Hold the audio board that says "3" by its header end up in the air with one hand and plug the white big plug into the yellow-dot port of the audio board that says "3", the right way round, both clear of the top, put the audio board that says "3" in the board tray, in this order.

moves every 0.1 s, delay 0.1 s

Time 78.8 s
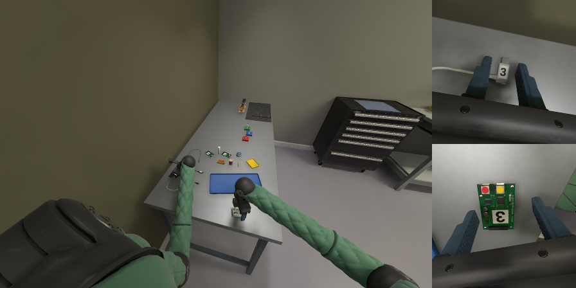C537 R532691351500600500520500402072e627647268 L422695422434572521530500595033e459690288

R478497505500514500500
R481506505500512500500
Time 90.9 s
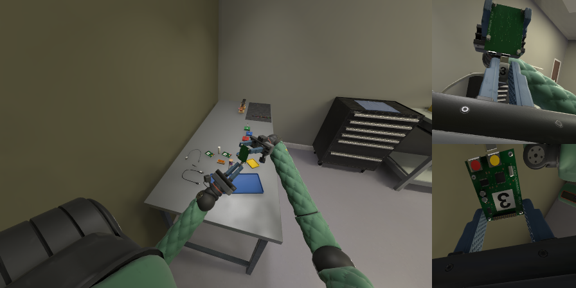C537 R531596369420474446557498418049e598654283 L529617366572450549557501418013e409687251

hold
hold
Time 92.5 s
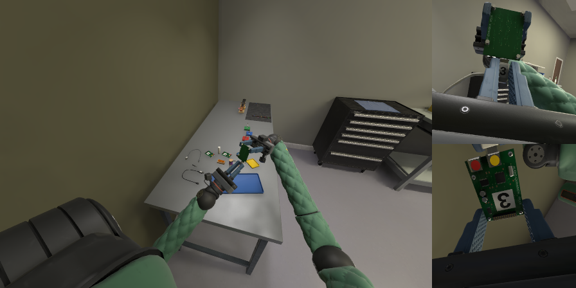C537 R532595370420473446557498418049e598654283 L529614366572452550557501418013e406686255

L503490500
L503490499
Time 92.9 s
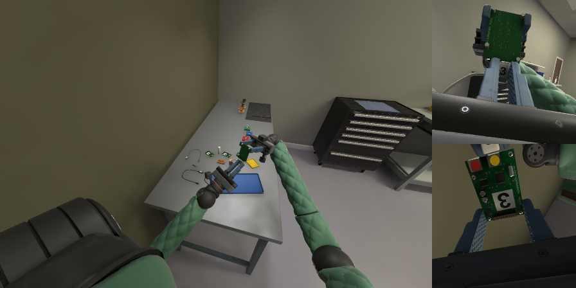C537 R532595370421473446557497418049e598654283 L529613366572452550558501418013e404685258

hold
L502496499
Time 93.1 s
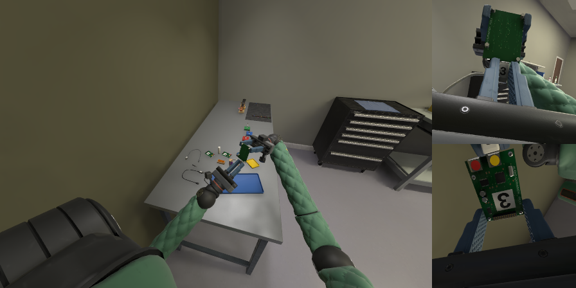C537 R532595370421473446557498418049e598654283 L529613366572453550558501418013e404685258

L501499498
L501502498
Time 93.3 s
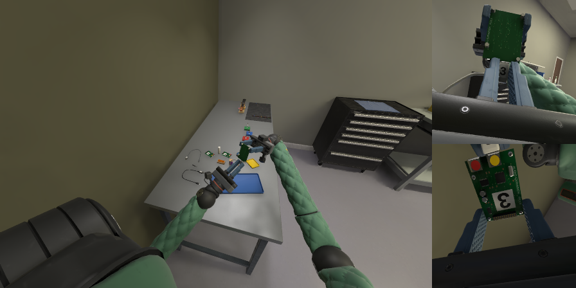C537 R532595370420473446557497418049e598654283 L529613366572452550557501418013e404685258

L500504497
hold
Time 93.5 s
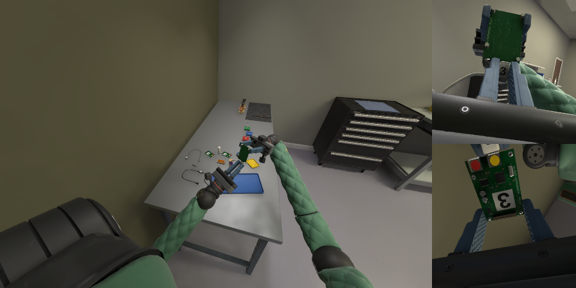C537 R531596369420474446557497418049e598654283 L529614366572451550557501418013e406686256

hold
L500501498
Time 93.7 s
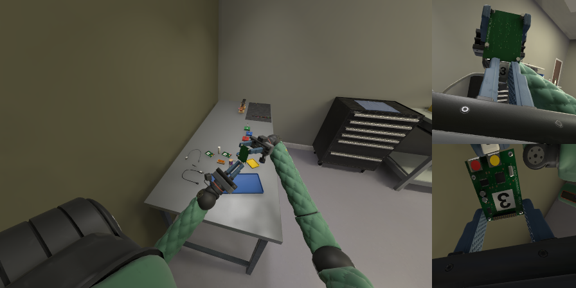C536 R531596369420474446557497418049e598654283 L529614366572451549557502418013e408686254

hold
L500501498500500500517
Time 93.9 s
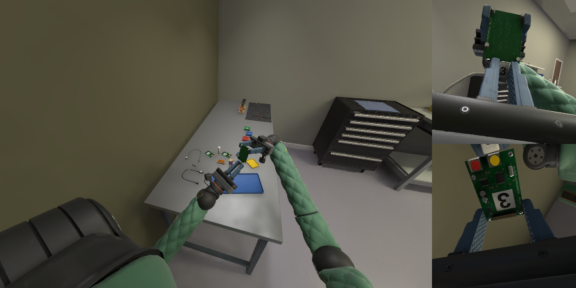C537 R531596369420474446557497418049e598654283 L529614366572451549558501418013e408686254

hold
R501497498
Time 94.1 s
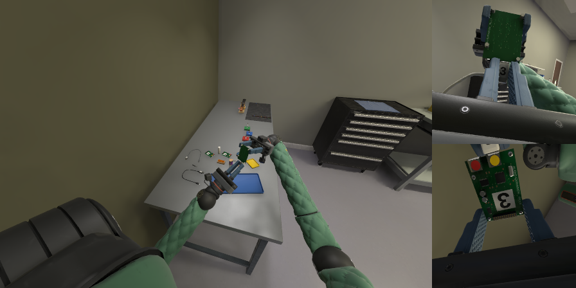C537 R531596369420474446557497418049e598654283 L529614366571450549558501418014e409687253

hold
L499499498
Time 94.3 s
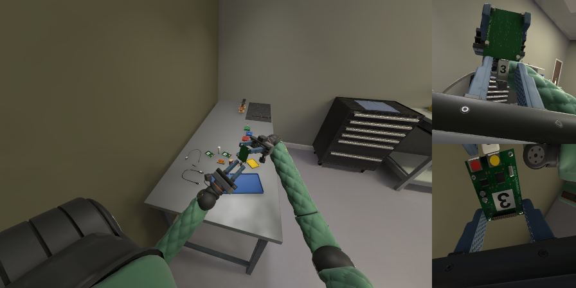C537 R531596370420474446557497418049e598654283 L529615366571451549558501418030e409687253

L495499495
L490500491
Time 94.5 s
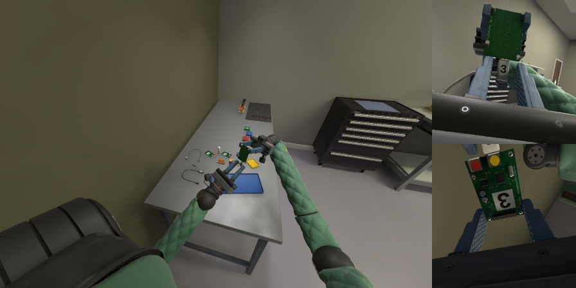C537 R531596370420474446557497418049e598654283 L529615366572451549558501418030e409686253

L483502485
R500499498 L475505480e485491472
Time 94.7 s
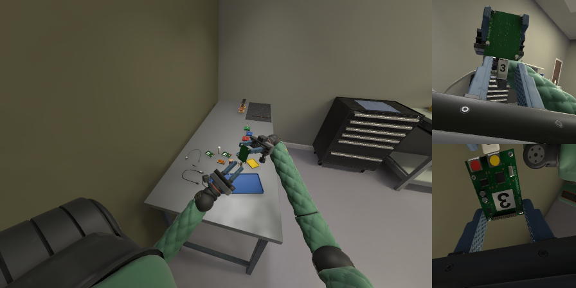C537 R531596369420474446557497418049e598654283 L526615364572451549558501418030e407686250

R497504501503499498500 L467509476e484488459
R492510505507497496500e506481517 L463512473e489486449
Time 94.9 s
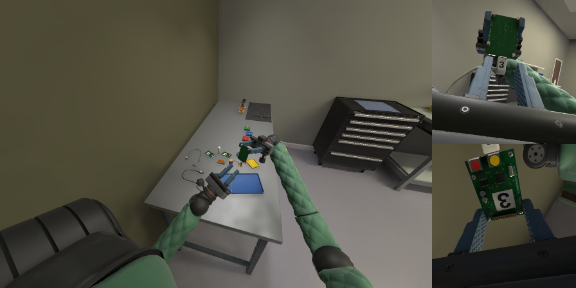C537 R531596370420474446557498418049e597654283 L520617360572451550557501418030e404684243

R487517510512495493500e517467525 L462515472500500500500e495485444
R486521514515495491500e522457530 L463515473e496483446
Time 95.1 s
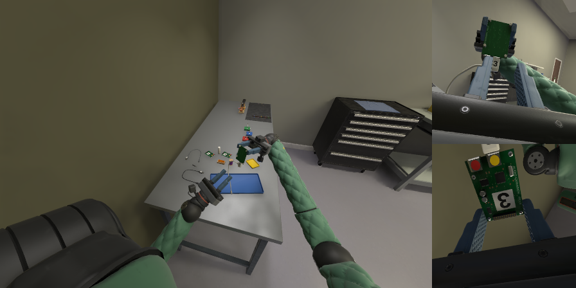C536 R529599372421480442559501419049e599651286 L512620354572451550557501418030e401681232

R485524516516495490500e520453532 L470512478e498485458
R484525516516495490500e515451532 L479508484e500490473
